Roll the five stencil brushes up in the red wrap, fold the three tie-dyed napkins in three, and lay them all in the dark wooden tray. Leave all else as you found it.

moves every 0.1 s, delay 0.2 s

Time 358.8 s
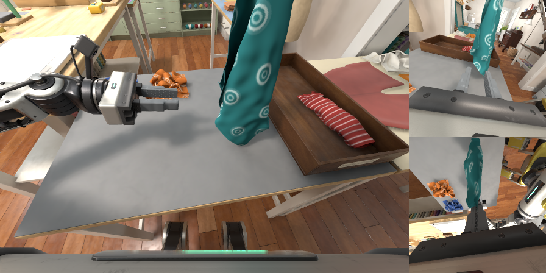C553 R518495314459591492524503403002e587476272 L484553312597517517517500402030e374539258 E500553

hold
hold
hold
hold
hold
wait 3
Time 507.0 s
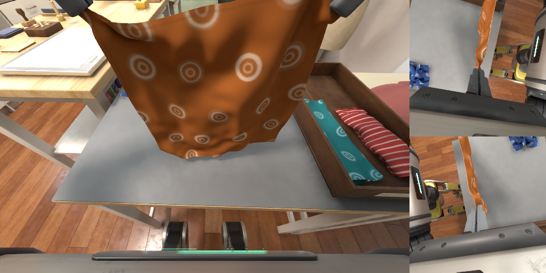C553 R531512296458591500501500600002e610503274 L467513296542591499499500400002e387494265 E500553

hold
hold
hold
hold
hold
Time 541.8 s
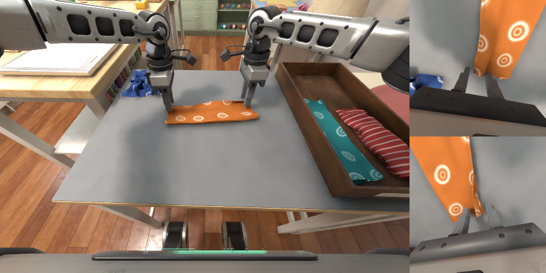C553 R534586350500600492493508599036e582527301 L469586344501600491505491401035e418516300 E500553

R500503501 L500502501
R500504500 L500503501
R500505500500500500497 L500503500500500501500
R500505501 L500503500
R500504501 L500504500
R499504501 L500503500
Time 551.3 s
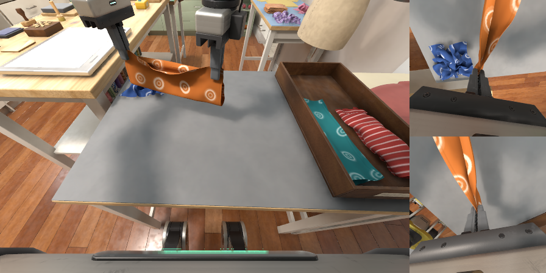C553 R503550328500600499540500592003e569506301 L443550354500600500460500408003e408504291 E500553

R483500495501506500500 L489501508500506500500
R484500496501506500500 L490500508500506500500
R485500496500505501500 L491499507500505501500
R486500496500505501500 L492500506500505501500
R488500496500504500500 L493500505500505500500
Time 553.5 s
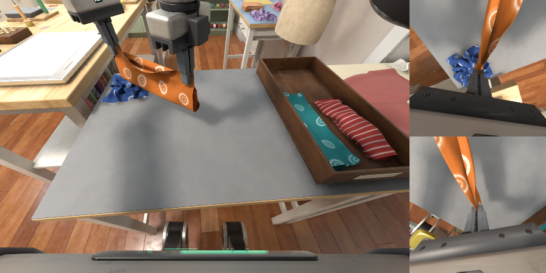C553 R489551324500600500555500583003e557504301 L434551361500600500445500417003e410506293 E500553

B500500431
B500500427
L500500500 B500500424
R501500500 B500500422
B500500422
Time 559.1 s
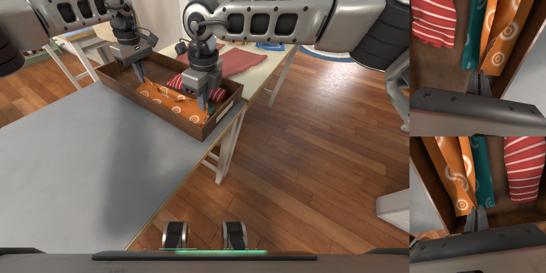C553 R498579334500600500555500584003e564520305 L443579370500600500445500417003e422522302 E500553

R503506505 L504507505
R503506505 L503505505
R503505504 L502505504
R502504503 L502504503
R501502502 L501502502
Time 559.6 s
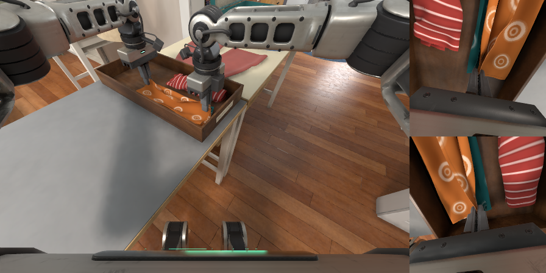C553 R500583337500600500555500584003e565522305 L445583373500600500445500417003e427525304 E500553

hold
L500500500
hold
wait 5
R501501501501501499507 L501500501502500499507
R502501502502501498513 L501501503503500498513
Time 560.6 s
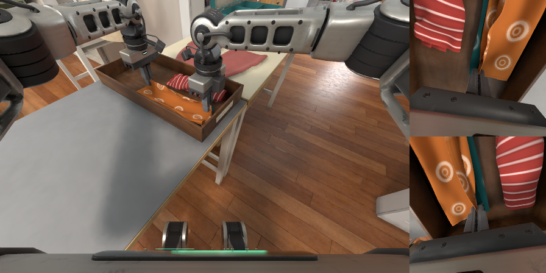C553 R501584337500600500555500584003e565522305 L446584374500600500445500417003e428525304 E500553

R502501502503500498500 L501501504503500498500
R502501503503500499500 L503501503503500498500
R502500504503500499500 L503500504503499498500
R502500504502500498500 L502499504502500499500
R503500504502500498500 L503500504502500499500
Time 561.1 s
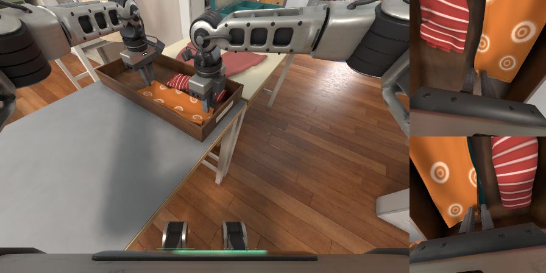C553 R502584339503600505555494583016e565521305 L447584376503600506445507417016e425525303 E500553

R503500504503500498500 L503500504503500498500
R503500504503500498500 L503500504503500498500
R502500504502500498500 L502500504503500498500
R503499504502500499500 L503499504502500498500
R503497504503500498500 L503498504502500498500
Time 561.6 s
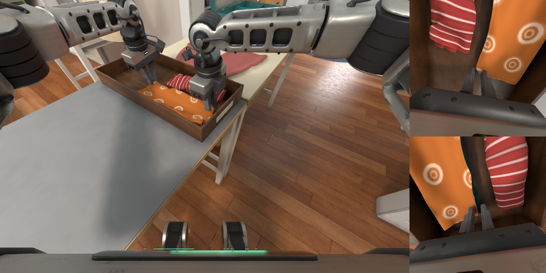C553 R503584341507599510555488583016e564520305 L448584378507599510445512417016e424525303 E500553

R503495504503500498500 L503496504503500498500
R502494503503500498500 L502494503503500498500
R501493503 L501492503
R501491502 L501491502
R501489501 L502489501
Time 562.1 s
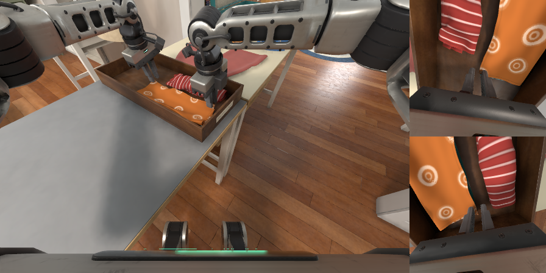C553 R504582343510598515555483582016e564518305 L449582380510598515446518418016e423524303 E500553

R501487500 L501487501
R499484499 L499484499
R498481497 L498481497
R497481495 L496481495
R497484495 L497484495
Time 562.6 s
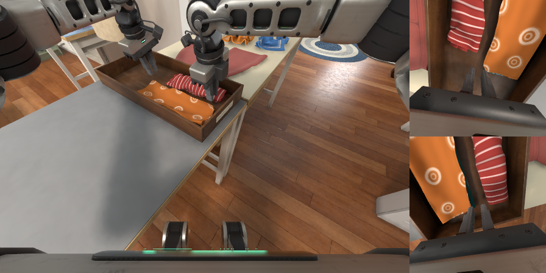C553 R504574343510598515555483582016e564514304 L449573380510598515446518418016e423520302 E500553

R498491498 L498491497
hold
hold
hold
R500496499499498500503 L498496497499499501503
R501491499498496501504 L496491494499499501504
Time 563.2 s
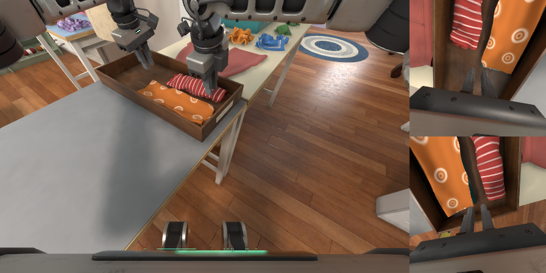C553 R503569342510598514555483582016e564512303 L448569378510598515446517418016e421518301 E500553

R503487500498495501500 L494487493498499501500
R504487501498495501500 L493487492498498501500
R504489500498495501500 L493488491498499501500
R503490499498495501504 L491491490498499502504
R504492499498494500500 L491495491498498501500
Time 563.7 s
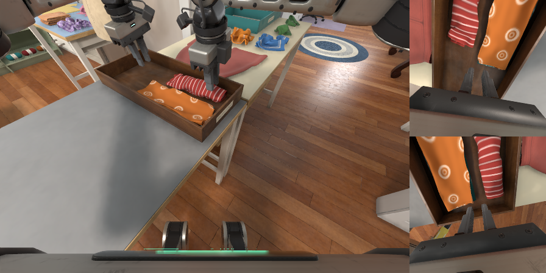C553 R505564342507599512548486587020e566510303 L446563375508599512448514416020e418514299 E500553

R506495499498494500500 L492498490498497501500
R507496498498494500500 L491499490498497501500e490494494
R508496497498493500500 L490499489498498501500
R508497496498493500500 L490499488498498500500
R509497496498494501504 L490500488498497500504
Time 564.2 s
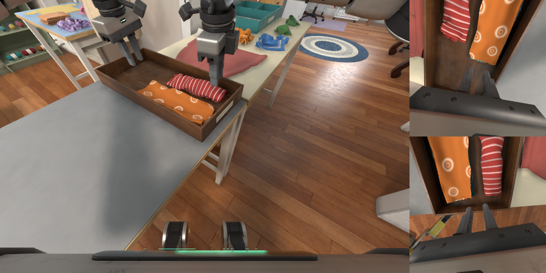C553 R508560341505599509538490592024e569510302 L440561369505599509451510413024e412512296 E500553

R511497495498494501500 L489499488498497501500
R512498495498494500500 L489499488498497501504
R511498495498493500500 L489499488499497501500
R511497495498493501503 L489500488499498501500
R511497494498493501500 L489499489498498501500
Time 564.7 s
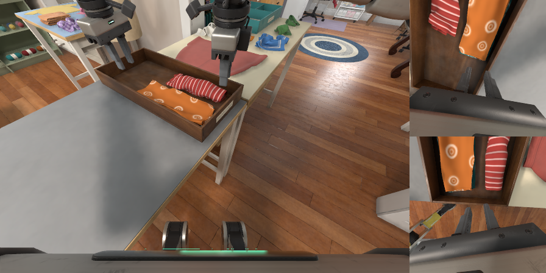C553 R513559338504600506526494596028e575510300 L435561362503600506456507411030e405511292 E500553

R511498494498494501500 L490499490498497501500
R511499495498494500500 L491500490498497501500
R510499496499493500503 L491500490498498501504
R509499496499493501500e509498496 L492500491498498501500
R508499496498494501500 L493500492499497501505
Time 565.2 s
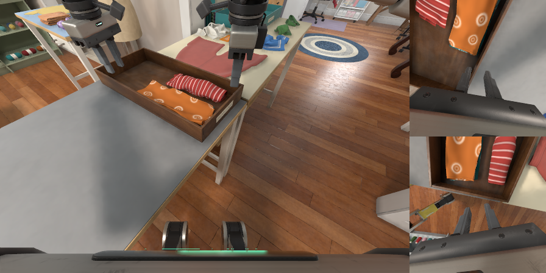C553 R519557335502600503513497599034e582511298 L429561356501600503460503409030e400510288 E500553

R506498497498494501500 L495499494499497501500
R504499498498494501500 L495499496498497501500
R503500499499496500500
R501500500
hold
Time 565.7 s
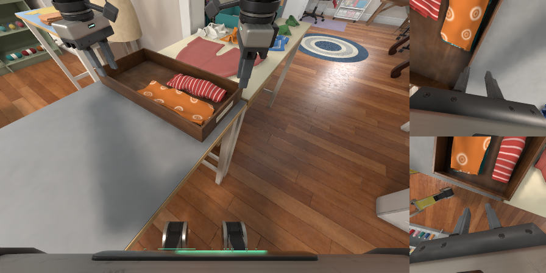C553 R523557334500600500501500600034e585511297 L426560353499600500465500406035e398510287 E500553

hold
B500500502
B500500509
B500500519
B500500528
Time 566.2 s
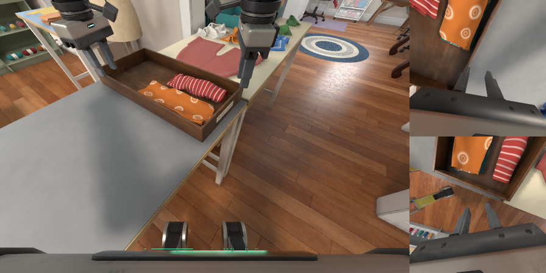C553 R523557334500600500501500600034e584511297 L426560353499600500464500407035e398510287 E500553

R499500500 L499500499 B500500537
L499500499 B500500545
B500500553
L499500500 B500500560
R499500500 B500500566
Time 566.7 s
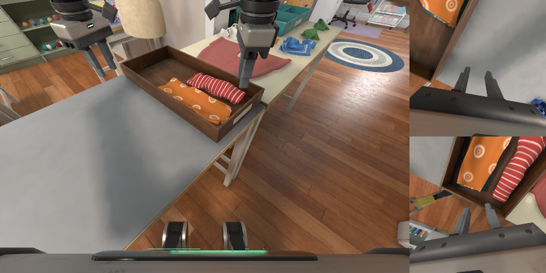C553 R523557334500600500501500600034e584511297 L426560353499600500465500406035e398510286 E500553

B500500571
L500500499 B500500574
B500500577
B500500578
B500500578
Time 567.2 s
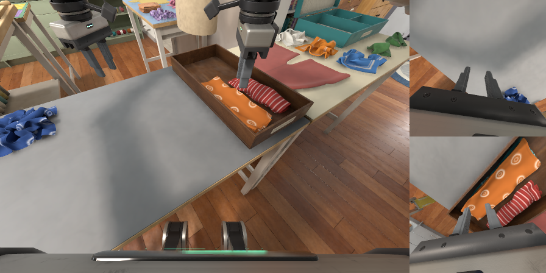C553 R523557334500600500501500600034e584511297 L425560352499600500464500407035e397510286 E500553

L500500500 B500500577
B500500575
B500500572
B500500568
B500500562
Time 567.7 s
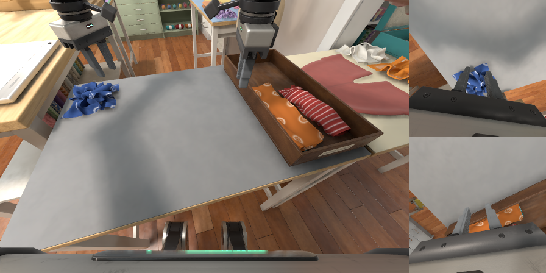C553 R523557334500600500501500600034e584511297 L425560352499600500464500407035e397510286 E500553

B500500555
B500500548
R501500500 L501500501 B500500540
B500500531
L501500500500500500500 B500500522
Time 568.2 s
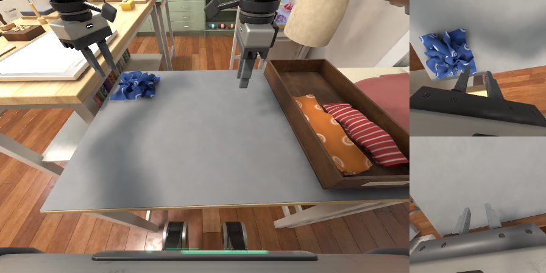C553 R523557334500600500501500600034e584511297 L425561353500600500465500407035e398510286 E500553

L501500500 B500500512
R501500500
hold
L501500500
hold
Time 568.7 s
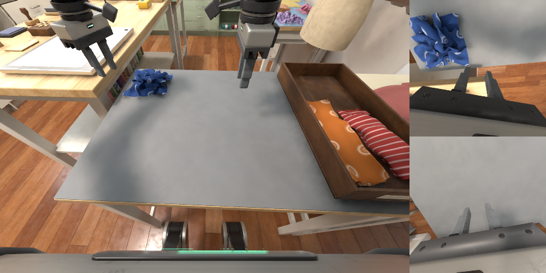C553 R523557334500600500501500600034e584511297 L426561353500600500465500407035e398510286 E500553

hold
L499504503500498500500
L498509506501496500500
L498512509501495500500
L497514510501495500500
L497515511501495500500
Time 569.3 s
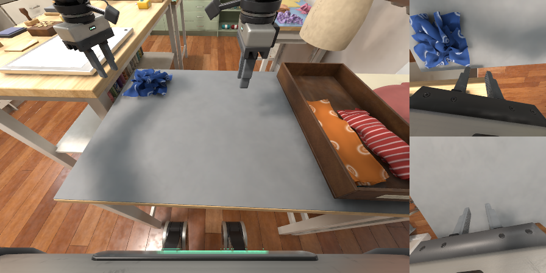C553 R523557334500600500501500600034e585511297 L425563354500600501468501405035e399511288 E500553

L497516511501495500497
L497517511501496499500
L497517510501496499500
L498516509501495500500
L498515507501495500500
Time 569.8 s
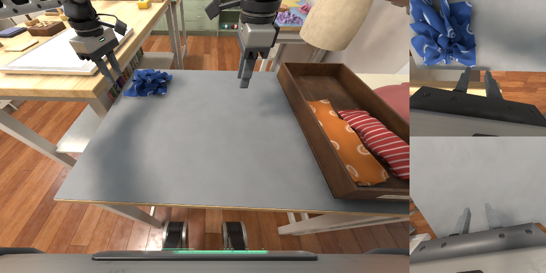C553 R523557334500600500501500600034e585511297 L424572360500600502477502403032e401516291 E500553

L499515506501497500500
L499516504501498500500
L499516503501498500500
L499516502500498500500
L500515503500498500500
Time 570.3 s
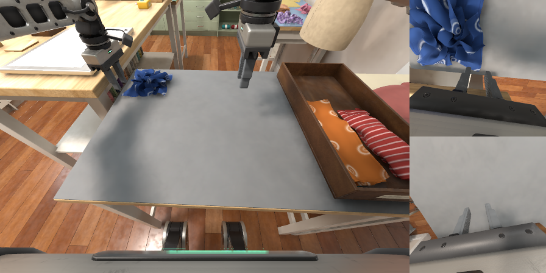C553 R523557334500600500501500600034e585511297 L423581364500600504484504401032e403520293 E500553

L500514502
L500512501501499500500
L499508502501498500500
L499504501
hold
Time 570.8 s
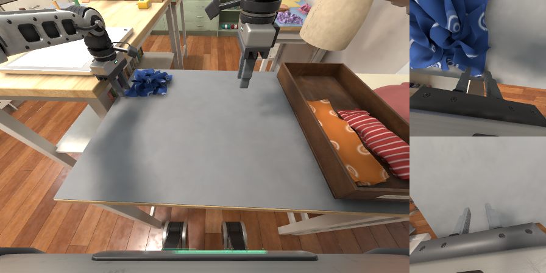C553 R523557334500600500501500600034e585511297 L423588365500600504487504401032e404524294 E500553

hold
L500500500
L500501500
L500502500
L500503500
L500502500500500500494
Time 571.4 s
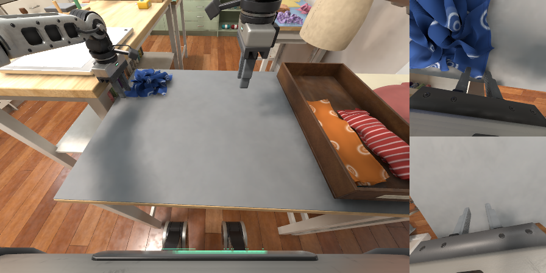C553 R523557334500600500501500600034e585511297 L423589365500600504488504401032e404524294 E500553

L500502500
hold
hold
hold
L500503500
hold
hold
hold
L500504500
hold
hold
hold
L500503500
hold
hold
hold
hold
L500504500
hold
hold
hold
L500503500
hold
hold
hold
L500504500
hold
hold
hold
L500503500
hold
hold
L500504500
hold
hold
L500503500
hold
hold
L500504500
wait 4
L500503500
hold
hold
L500504500
hold
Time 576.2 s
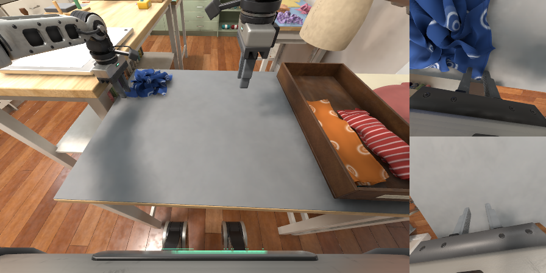C553 R523557334500600500501500600034e584511297 L423590365500600504488504401026e404524294 E500553

hold
L500503500500500500490
L500504500500500500490
hold
L500503501
L500503501500500500493
hold
L500504501500500500494
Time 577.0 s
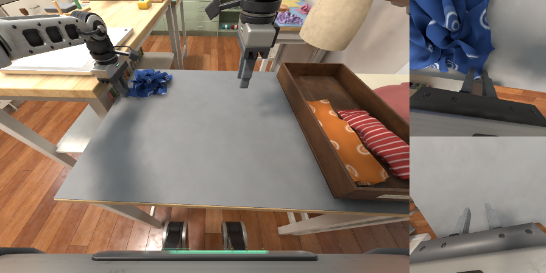C553 R523557334500600500501500600034e584511297 L423590365500600504488504401012e404524294 E500553

L500504501500500500494
L501505501
hold
L501504501
L501504501500500500490
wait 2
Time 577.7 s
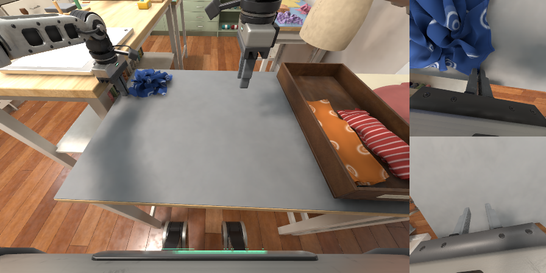C553 R523557334500600500501500600034e584511297 L422589365500600504488504401006e404524294 E500553

L501506501
L501505501
hold
L501505500
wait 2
R500500500500500504500 L502501501499500499500
